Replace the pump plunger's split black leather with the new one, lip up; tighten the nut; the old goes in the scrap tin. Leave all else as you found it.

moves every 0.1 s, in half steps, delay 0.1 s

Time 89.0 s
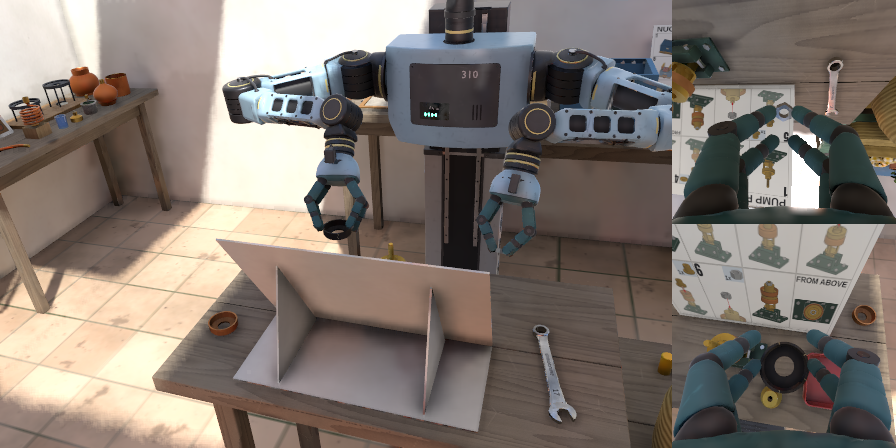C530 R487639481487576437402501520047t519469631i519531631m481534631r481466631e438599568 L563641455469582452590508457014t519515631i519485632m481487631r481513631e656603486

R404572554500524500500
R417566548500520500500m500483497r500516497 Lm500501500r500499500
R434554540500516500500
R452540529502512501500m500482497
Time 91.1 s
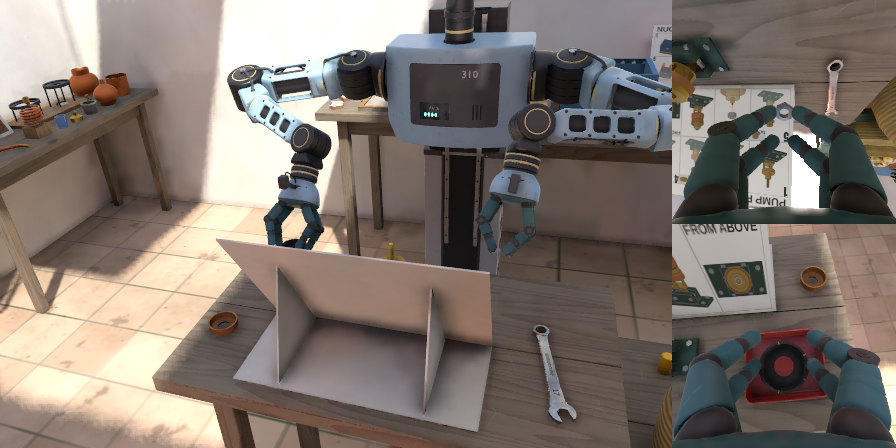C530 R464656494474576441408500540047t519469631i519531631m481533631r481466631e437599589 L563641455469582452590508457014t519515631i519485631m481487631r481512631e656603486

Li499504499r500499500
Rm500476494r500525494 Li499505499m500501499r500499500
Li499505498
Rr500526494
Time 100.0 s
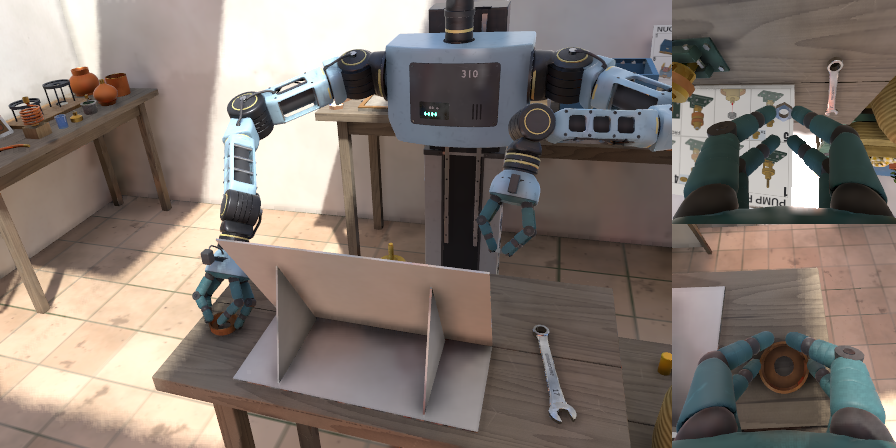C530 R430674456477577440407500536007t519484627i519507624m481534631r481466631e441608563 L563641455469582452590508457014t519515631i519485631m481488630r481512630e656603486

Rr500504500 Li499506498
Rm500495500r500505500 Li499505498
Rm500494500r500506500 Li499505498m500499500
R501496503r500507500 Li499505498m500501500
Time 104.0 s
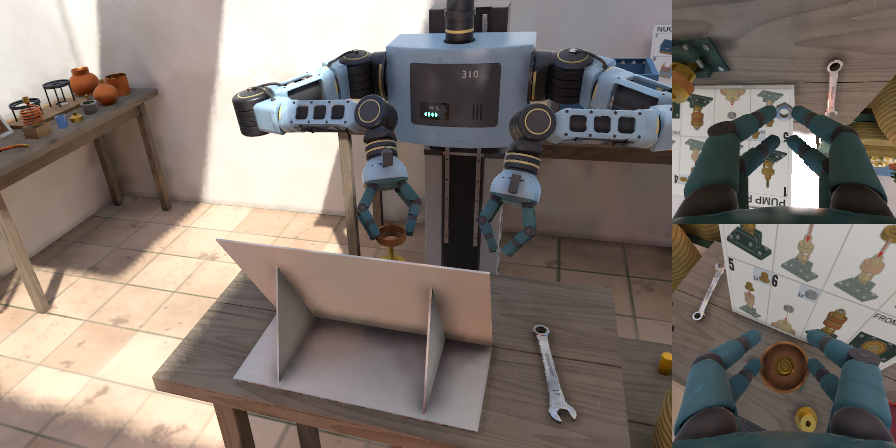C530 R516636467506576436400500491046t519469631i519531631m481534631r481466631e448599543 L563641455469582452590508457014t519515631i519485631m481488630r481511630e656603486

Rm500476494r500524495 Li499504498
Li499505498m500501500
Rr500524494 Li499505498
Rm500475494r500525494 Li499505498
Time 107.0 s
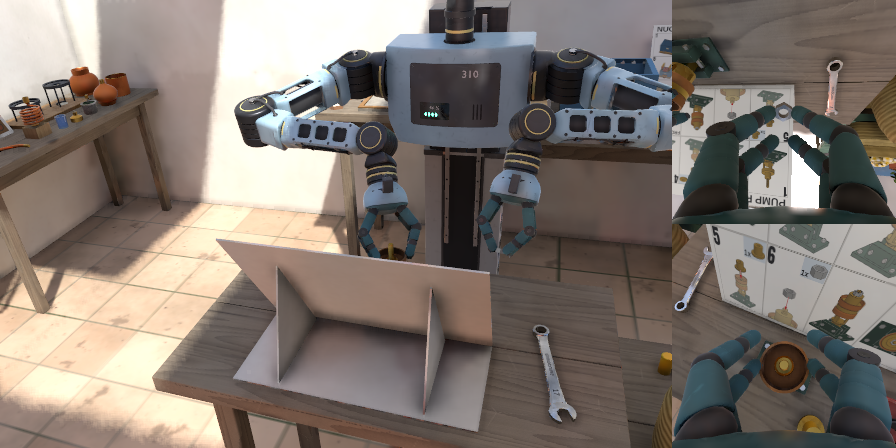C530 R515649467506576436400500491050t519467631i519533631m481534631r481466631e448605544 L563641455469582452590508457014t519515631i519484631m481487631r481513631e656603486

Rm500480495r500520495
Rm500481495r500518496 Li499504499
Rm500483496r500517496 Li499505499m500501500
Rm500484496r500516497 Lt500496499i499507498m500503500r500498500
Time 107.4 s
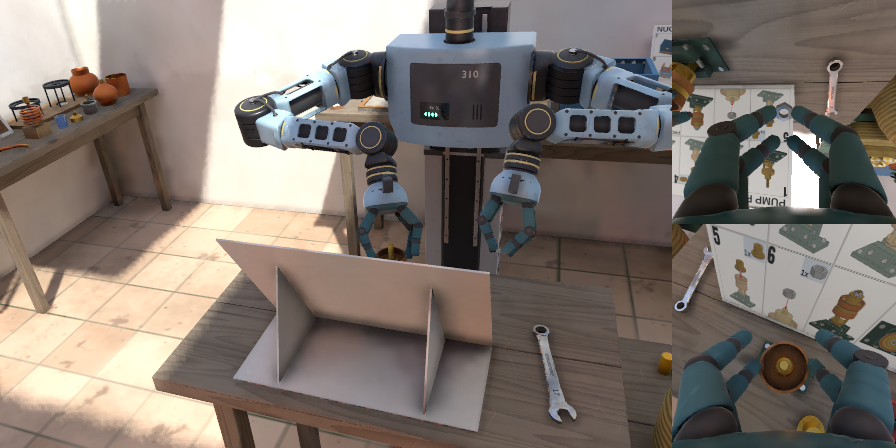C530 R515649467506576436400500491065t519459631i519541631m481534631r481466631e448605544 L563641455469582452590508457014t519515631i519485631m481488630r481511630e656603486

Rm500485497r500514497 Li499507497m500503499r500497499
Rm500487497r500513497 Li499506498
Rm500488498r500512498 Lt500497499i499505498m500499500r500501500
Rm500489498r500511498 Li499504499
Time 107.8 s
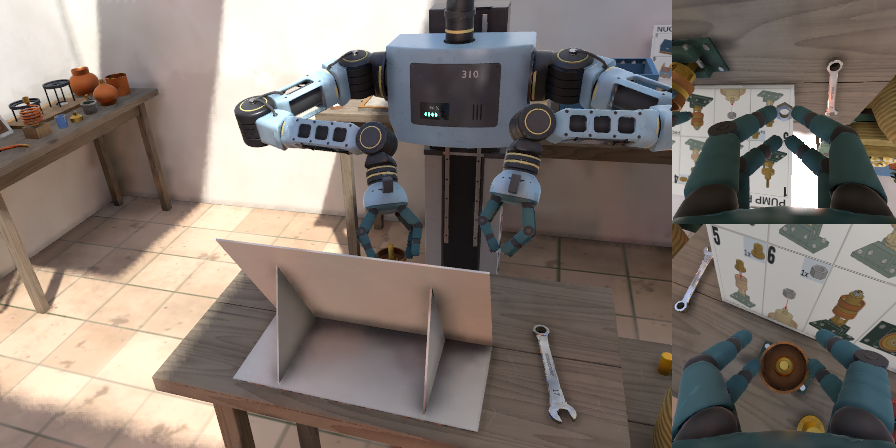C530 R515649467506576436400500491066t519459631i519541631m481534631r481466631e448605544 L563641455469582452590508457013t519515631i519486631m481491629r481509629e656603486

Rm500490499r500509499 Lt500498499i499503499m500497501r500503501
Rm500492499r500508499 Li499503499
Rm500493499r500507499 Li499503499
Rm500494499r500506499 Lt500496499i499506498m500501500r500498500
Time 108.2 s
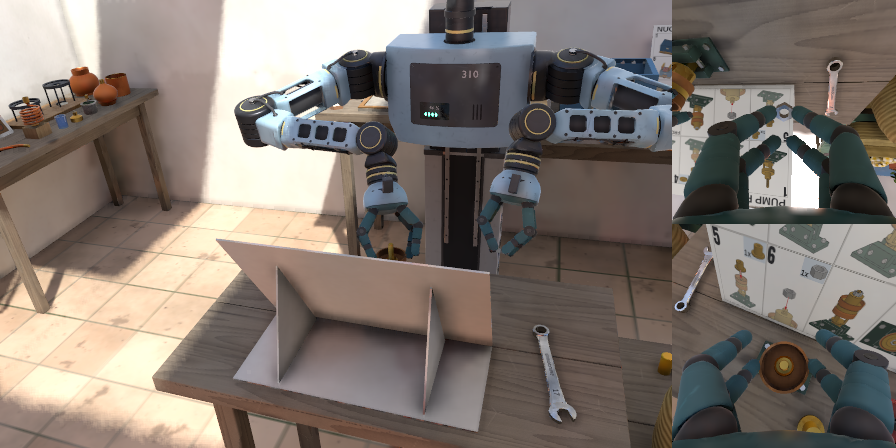C530 R515649467506576436400500491066t519459631i519541631m481534631r481465631e448605544 L563641455469582452590508457014t519515631i519485631m481489630r481511630e656603486

Rm500495500r500505500 Lt500495499i499508497m500503499r500496499
Rm500497500r500504500 Li499508497m500504499
Rm500498500r500502500 Lt500496499i499507498m500502499r500499499
Rm500499500r500501500 Lt500497499i499505498m500499500r500501500
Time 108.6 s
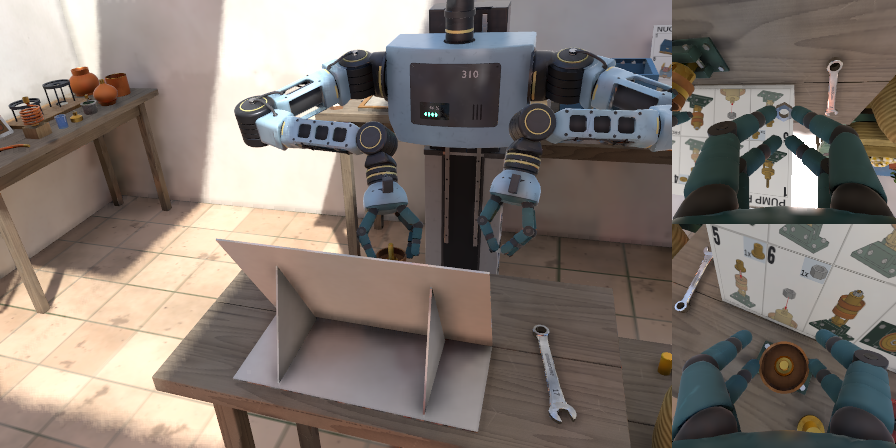C530 R515649467506576436400500491066t519459631i519541631m481535631r481465631e448605544 L563641455469582452590508457013t519514631i519485631m481491629r481508629e656603486

Rm500499500r500501500 Li499504499m500498501r500503501
Rm500501500r500499500 Lt500498499i499504499m500497501
Rm500502500r500498500 Li499503499r500503501
R499492502m500502500r500498500 Li499503499m500498501
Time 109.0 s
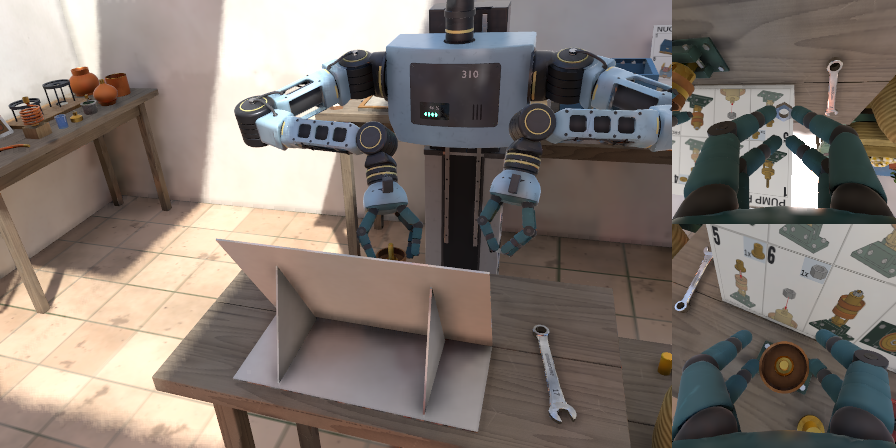C530 R515649467506576436400500491066t519459631i519541631m481536631r481464631e448605544 L563641455469582452590508457013t519515631i519485631m481490630r481510630e656603486

R499478502m500503500r500496500 Lt500499500i499503499
R498458508m500504500r500496500 Lt500498500i499504499r500499500
R492438521503502499500 Li499505499m500501500r500499500
R483434544510508499500 Li499504498m500500499
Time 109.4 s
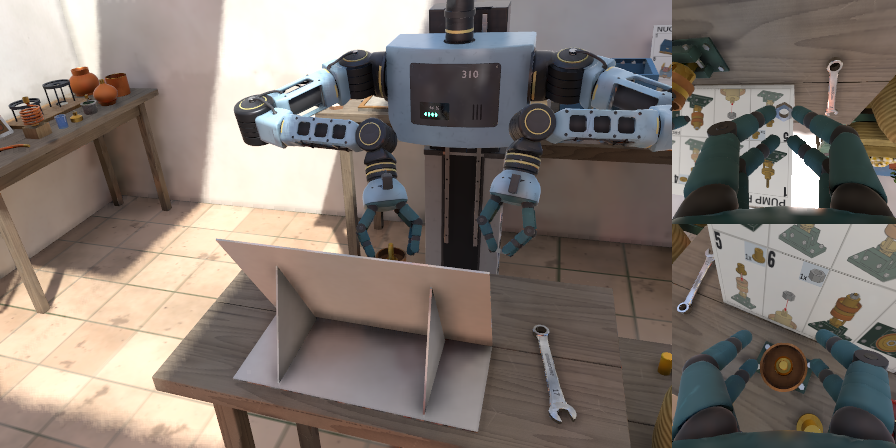C530 R515646467506576436400500491066t519459631i519541631m481539631r481461631e448604545 L563641455469582452590508457014t519515631i519485632m481488631r481512630e656603486

R468450572522514499500 Li499503499r500501500
R457472598531520500500 Li499503499m500499500
R449492616538524499500 Lt500498499i499503499
R446508620540526499500 Li499503499
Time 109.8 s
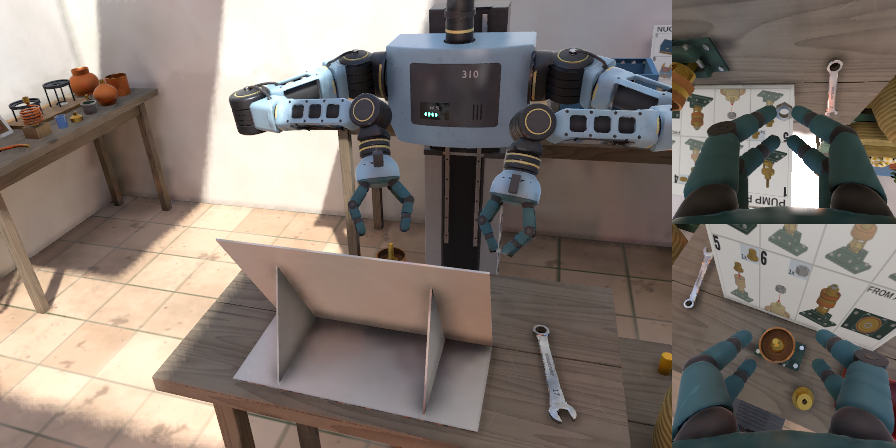C530 R511638476502582442400501497066t519459631i519541631m481541631r481459631e445599549 L563641455469582452590508457014t519515631i519485631m481488630r481511630e656603486

R453526609543526498500 Li499503499r500501500
R464544590544526496500 Li499503499
R478562564545526495500 Li499504499m500501500r500499500
R490576543546526493500e506514487 Lt500497499i499505498
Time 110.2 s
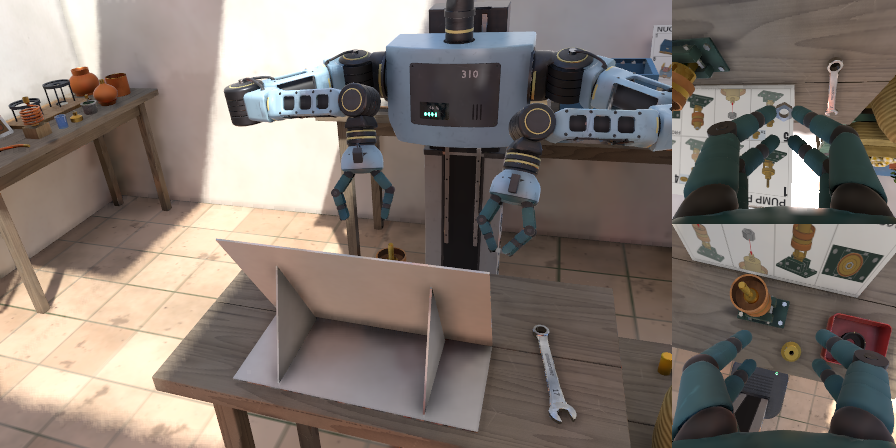C530 R503641494497592461401502511066t519459631i519541631m481541631r481459631e441598557 L563641455469582452590508457014t519515631i519485631m481488630r481512630e656603486

R498584527546524493500e511522474 Li499505498m500502499r500498499
R502584520542522493500 Li499505498
R505574515535520493500 Li499504499
R504560512527516493500 Li499504499
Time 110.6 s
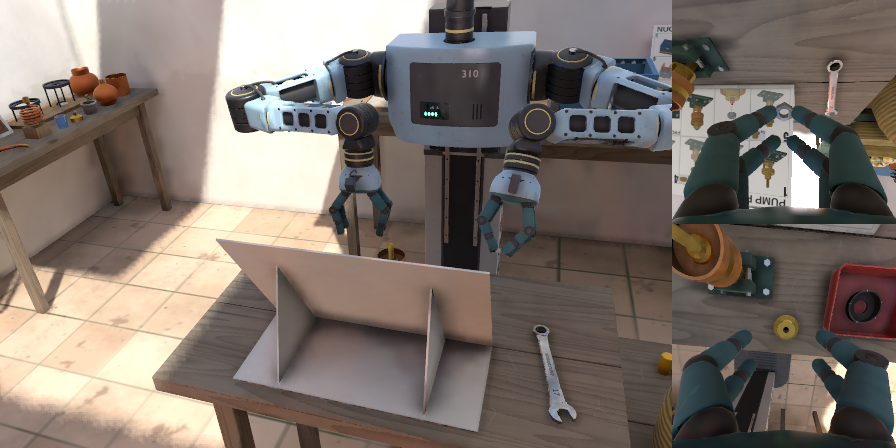C530 R502654500497599485403501525066t519459631i519541631m481541631r481459631e443601554 L563641455469582452590508457013t519515631i519485631m481489630r481511630e656603486

R504544509519512495500 Li499505498
R502530508514508497500 Li499505498
R501516505 Li499506498r500499500
Lt500496499i499506498m500501500
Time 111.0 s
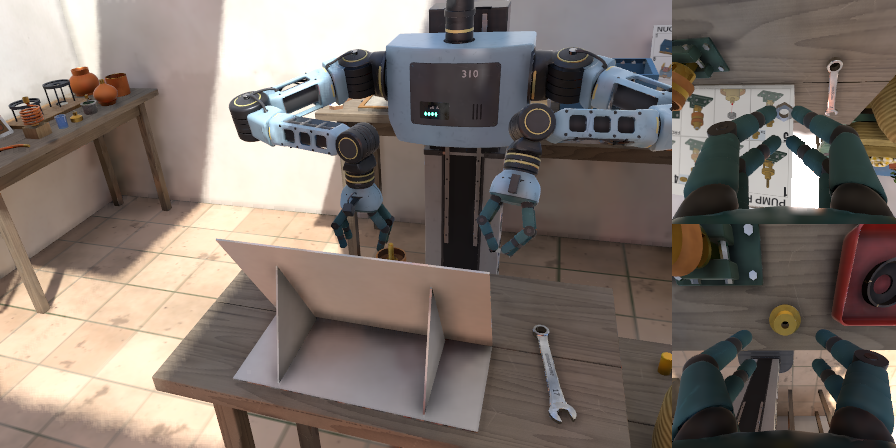C530 R502662501500600498405500532066t519459631i519541631m481541631r481459631e444605552 L563641455469582452590508457013t519515631i519485631m481489629r481510629e656603486

Li499506498
Li499506498
Li499505498
Lt500497499i499504499m500499501r500501501
Lt500498499i499503499m500498501r500502501
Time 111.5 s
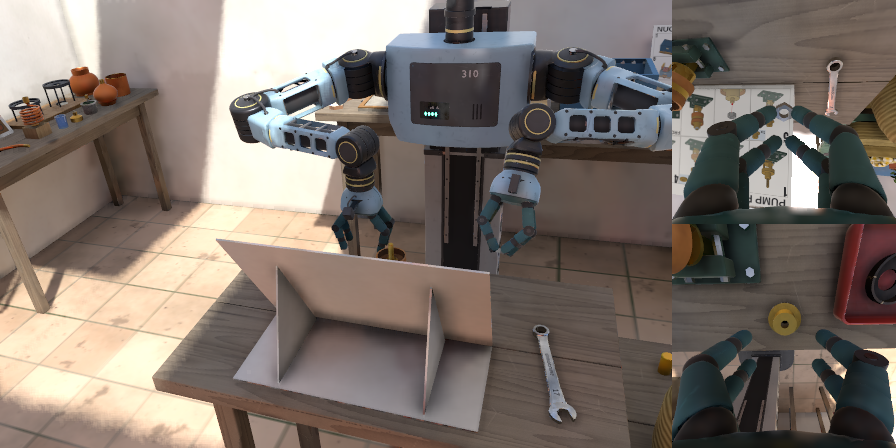C530 R503663502500600500406500533066t519459631i519541631m481541631r481459631e445605551 L563641455469582452590508457013t519515631i519485631m481490629r481509629e656603486

Li499503499r500502501
Li499503499m500498500
Li499503499r500502500
R500508500t500510500i500489500m500490500r500510500 Li499504499r500501500
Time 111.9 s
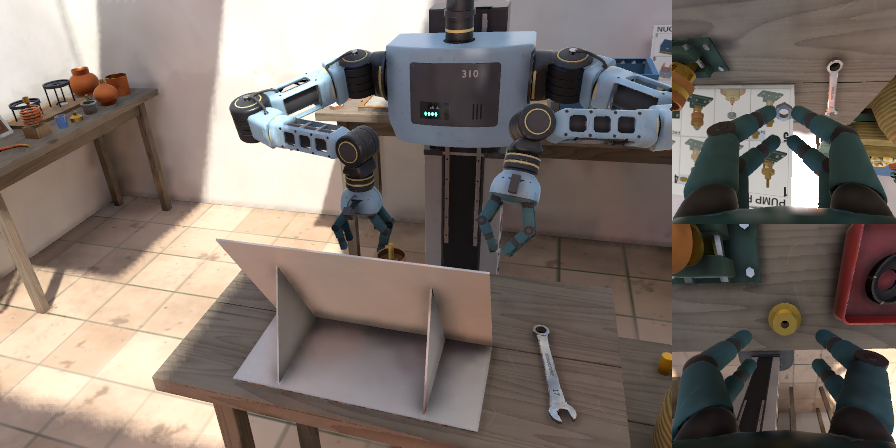C530 R503663502500600500406500533066t519459631i519541631m481541631r481459631e444605551 L563641455469582452590508457014t519515631i519485631m481488630r481511630e656603486

R500528500t500507499m500488499r500511499 Lt500497499i499506498m500502499r500498499
R499544502t500502500i500497500m500497500r500503500 Lt500496499i499508498m500504499r500496499
R499546502t500502500i500498500m500498500r500502500 Lt500495498i499509497m500505498r500495498
R497538501t500515497i500480495m500480496r500520496 Li499508497m500503499r500497499
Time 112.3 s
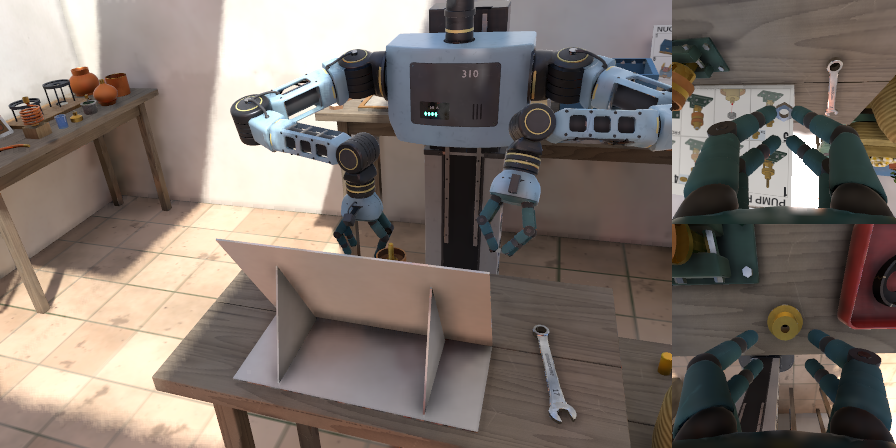C530 R502668502500600500406500533052t519465631i519533631m481533631r481467631e445607551 L563641455469582452590508457013t519515631i519485631m481490629r481510630e656603486

R499528502t500503500i500497500m500497500r500503500 Lt500496499i499506498m500501500r500499500
R499520502t500508499i500488498m500489498r500512498 Li499505498m500499501r500501501
Rt500496502i500507502m500507502r500493502 Lt500497499i499505498m500498501r500502501
Rt500497501i500506501m500506501r500494501 Li499504499m500498501r500502501
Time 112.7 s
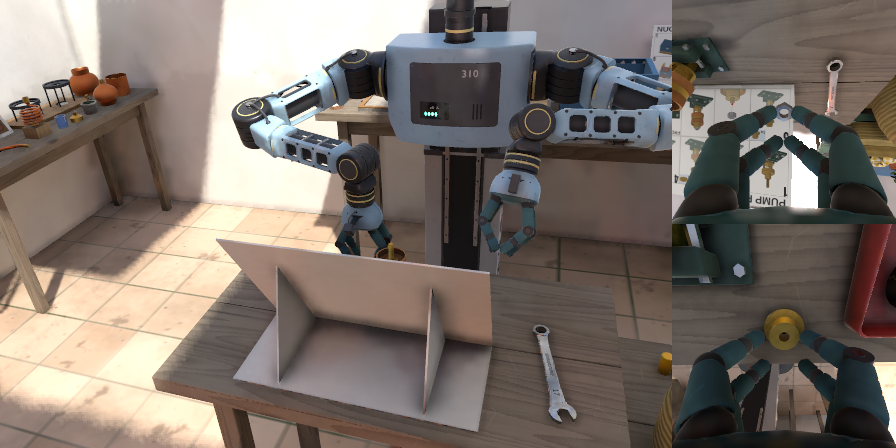C530 R502672502500600500406500533033t519474630i519523630m481523630r481477630e445609552 L563641455469582452590508457013t519515631i519485631m481491629r481508629e656603486

Ri500508501 Lt500498500i499504499m500497501r500503501
Ri500504500 Li499503499
Ri500501500 Li499503499
Lt500498499i499503499r500502500
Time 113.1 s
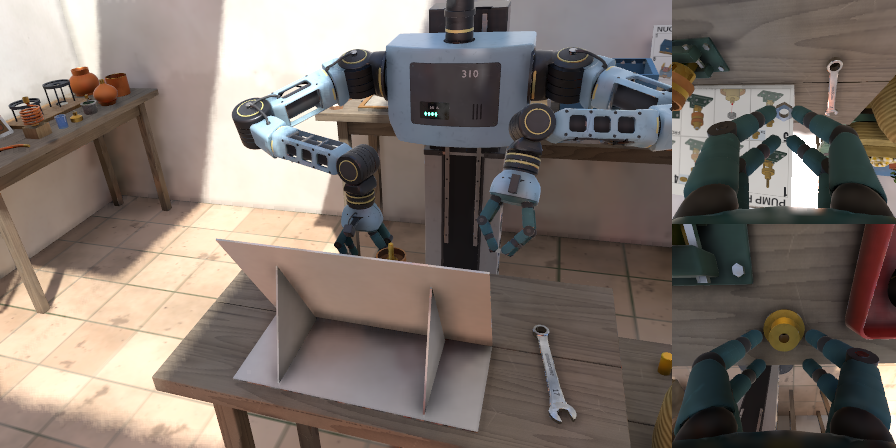C530 R502673501500600500406500533044t519470631i519530631m481530631r481470631e445609552 L563641455469582452590508457014t519515631i519485631m481489630r481511630e656603486

Rt500511500i500489500m500490500r500510500 Li499503499m500498500
Rt500512500i500488500m500488500r500512500 Li499503499
Rt500511500i500489500m500489500r500511500
Rt500507497i500489497m500489497r500511497 Li499505499m500501500r500499500
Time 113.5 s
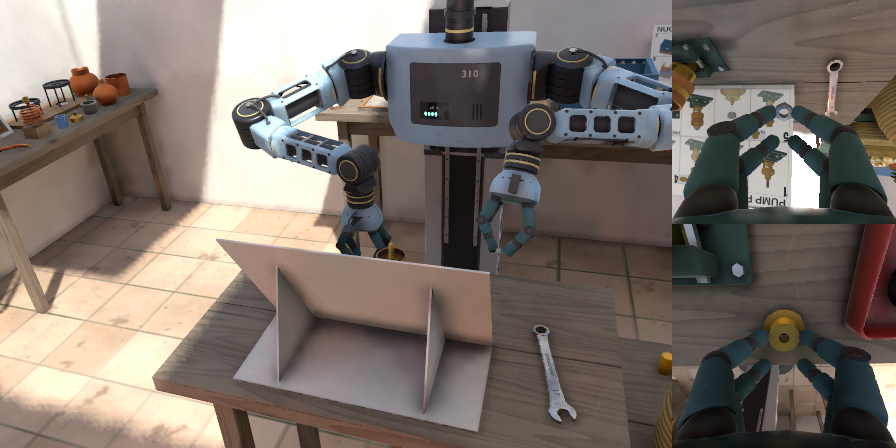C530 R502673501500600500406500533028t519478632i519523631m481521631r481479631e445609552 L563641455469582452590508457014t519515631i519485631m481487630r481512630e656603486

Rt500517492i500474488m500477489r500523489 Lt500496499i499507498m500504499r500496499
Rt500524488i500463480m500469482r500531482 Lm500505499
Rt500522490i500466482m500478487r500523487 Li499506498m500503499
Rt500524490i500465482m500483491r500517491 Lt500497499i499505498m500501500r500500501
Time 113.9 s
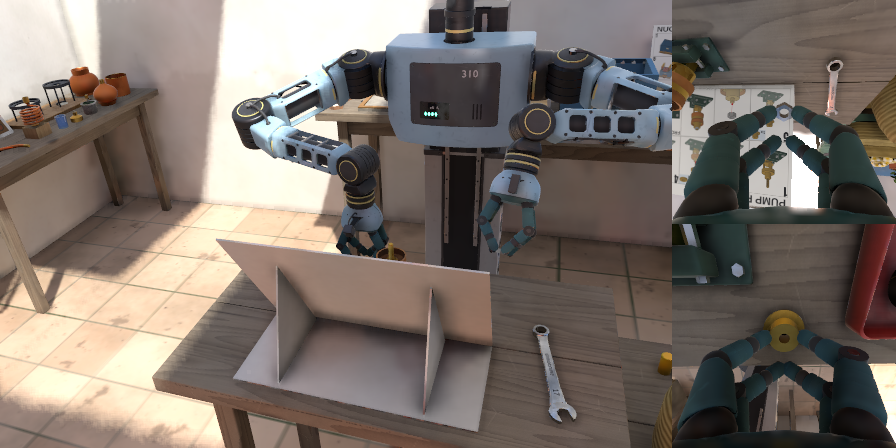C530 R502673501500600500406500533024t519480630i519521631m481505625r481495625e445609552 L563641455469582452590508457013t519515631i519485631m481490630r481509630e656603486

Rt500523490m500484491r500516491 Li499504498m500498500r500502500
Li499503499m500497501r500502501
Rt500522491i500467483m500485492r500515492 Lt500498499i499503499r500502500
Rt500521492i500467484m500486492r500514492 Li499503499
Ri500468485m500486493r500514493 Lt500499500i499503499
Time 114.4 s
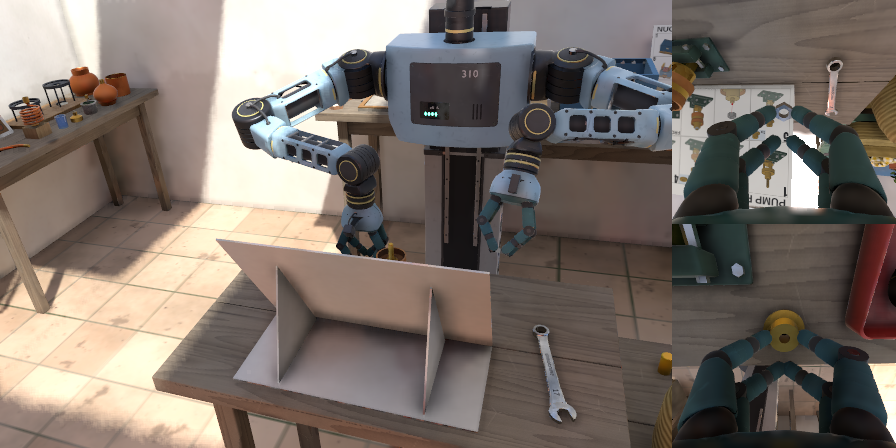C530 R502673501500600500406500533024t519480630i519521631m481505625r481495625e445609552 L563641455469582452590508457014t519515631i519485631m481489630r481511630e656603486

R499494502500498500500t500520492i500469485m500487493r500513493 Lt500498500i499504499
R499484502500496500500 Li499505499m500501500r500499500
R499466502500494500500t500519493i500470486m500488494r500512494 Lt500497499i499505499
R501448503500490500500 Li499504499m500501500r500500501
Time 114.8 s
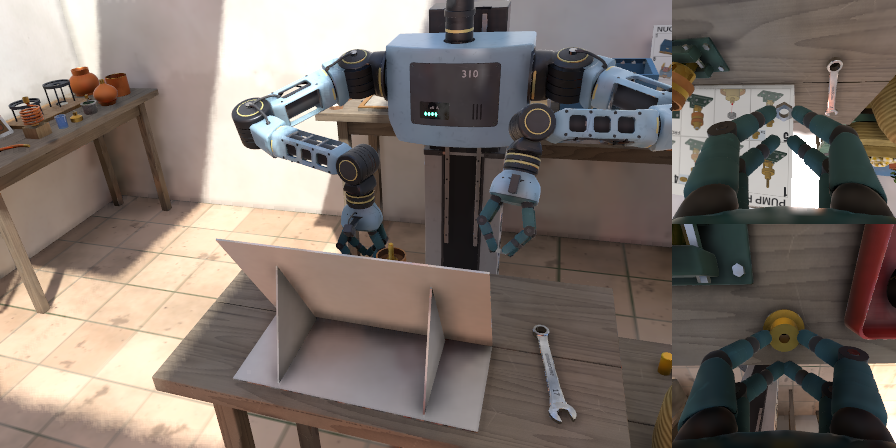C530 R502672501500600500405500532024t519480630i519521631m481505626r481495626e445609552 L563641455469582452590508457014t519515631i519485631m481488630r481511630e656603486

R500424504500486500500m500489494r500511494 Lt500498499i499503499m500499500r500501500
R499400502500482500500i500471487 Li499503498
R496380502500478500500 Li499503499r500501500
R496368502500474500500t500518494i500472488m500490495r500510495 Li499503499m500499500
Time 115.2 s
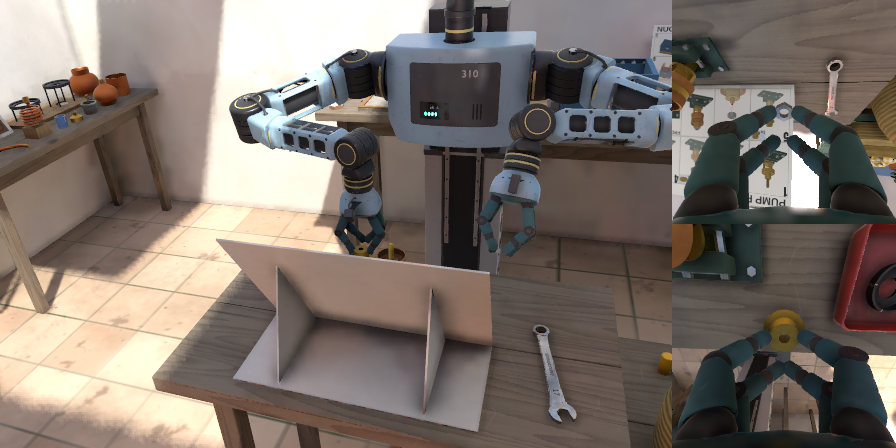C530 R502662502500600500403500526025t519480630i519521631m481506626r481494626e444605552 L563641455469582452590508457014t519515631i519485632m481488630r481512630e656603486

R501368494500472500500 Li499503499
R510376476502472501500t500517494e513446463 Li499504499m500501500r500499500
R524400449502472501500i500473488m500491495r500509495 Li499505499
R540434422502474501500t500516494i500474489m500492496r500508496 Li499505499
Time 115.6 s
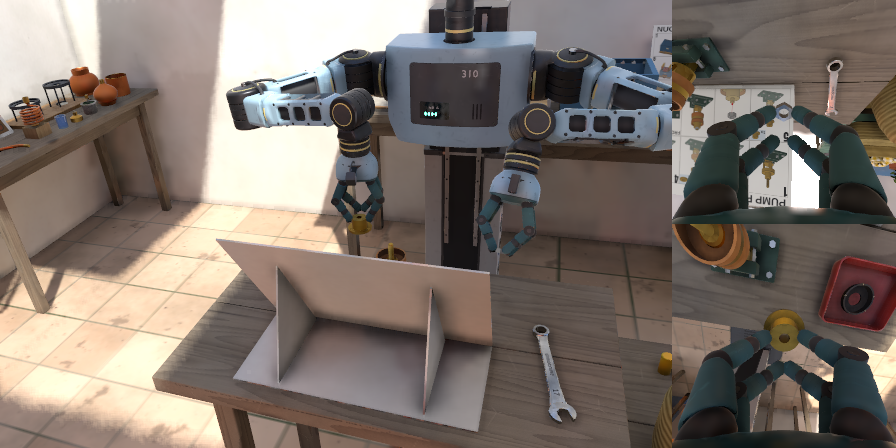C530 R502642500500600499401500512025t519480631i519521631m481506626r481494626e444597550 L563641455469582451590508457014t519515631i519485631m481488630r481512630e656603486

R552466403500476500500t500515495i500475490m500493497r500507497 Li499504499
R555486398500478500500 Li499503499m500499500r500501500
R550496406497482501500i500476490 Li499503498
R540500426497486501500m500494497r500506497 Li499503499
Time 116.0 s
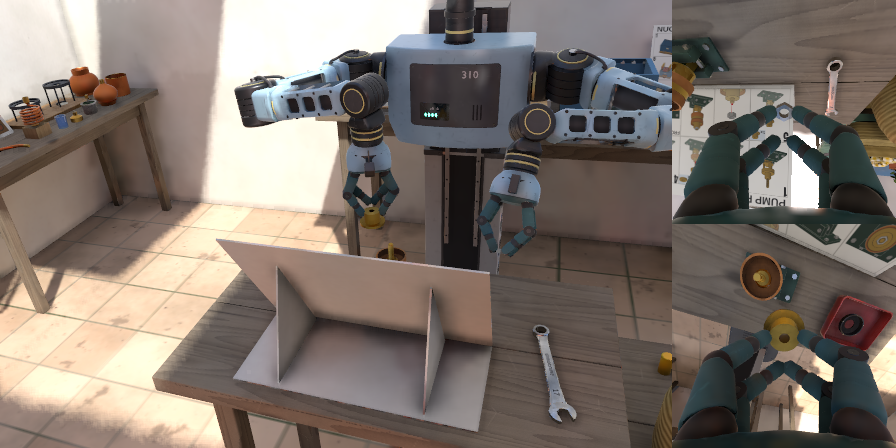C530 R509634486500600501400500498025t519480631i519521631m481506626r481494627e453593537 L563641455469582452590508457014t519515631i519485632m481489630r481511630e656603486

R528504447496490500500 Li499503499
R518508466t500514495i500477491m500495497r500505497 Lt500497499i499504499m500501500r500499500
R510508480 Li499505498
Li499505498m500502499r500498499
